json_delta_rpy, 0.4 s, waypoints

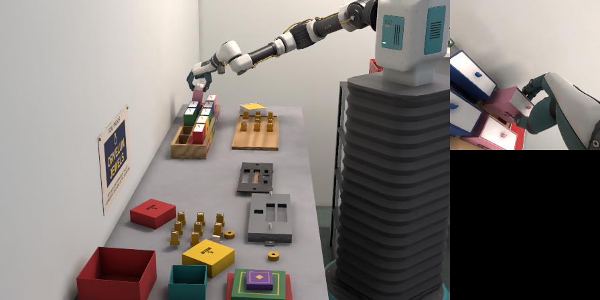R 366 -740 139, -13 -39 -91, 75 -64 17, 31, tips 15 24 124, 24 70 125, 6 70 125, -10 43 56, -22 42 51. Base. Camera 1690 1301 738, -55 -77 -34, -81 58 0

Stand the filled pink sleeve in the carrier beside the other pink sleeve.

{"arm": {"position": {"x": 0.6, "y": 3.6, "z": -4.0}, "rotation": {"roll": 1.1, "pitch": 1.1, "yaw": 0.0}, "grip": 0.17, "thumb": {"thumb_x": 0.4, "thumb_y": 12.6, "thumb_z": -2.5}, "index": {"index_x": -1.4, "index_y": -6.8, "index_z": -1.9}, "middle": {"middle_x": -0.6, "middle_y": -6.9, "middle_z": -2.5}, "ring": {"ring_x": -0.1, "ring_y": 0.2, "ring_z": -0.1}, "little": {"little_x": 0.4, "little_y": 0.0, "little_z": -0.1}}, "base": {"forward": -0.2, "left": -0.3, "turn_left": 0.0}}
